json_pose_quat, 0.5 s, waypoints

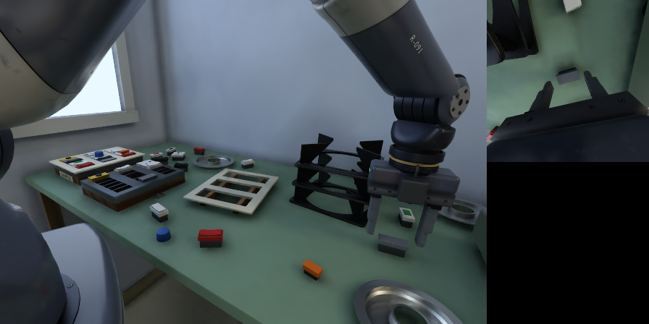R 595 -106 843, 0 0 -100, 50 -87 0, 63. Base. Camera 181 -241 1085, 53 79 -32, 83 -56 1
{"arm": {"position": [0.595, -0.106, 0.843], "rotation": [0.000, -0.966, -0.259, 0.000], "gripper": 0.063}, "base": [0.000, 0.000, 0.000]}

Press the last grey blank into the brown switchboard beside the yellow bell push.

{"arm": {"position": [0.594, -0.106, 0.831]}}
